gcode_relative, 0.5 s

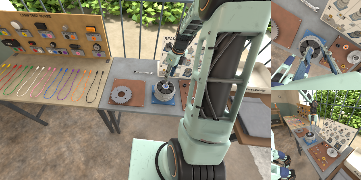R 510 -17 160, 0 1 -100, 71 -70 0, 39. Base. Camera -9 143 710, 57 6 -82, 11 -99 0

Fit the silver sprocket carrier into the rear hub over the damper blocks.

G91 G1 X13.7 Y-101.6 Z12.0 A-0.1 B-0.1 C5.5 S60.8
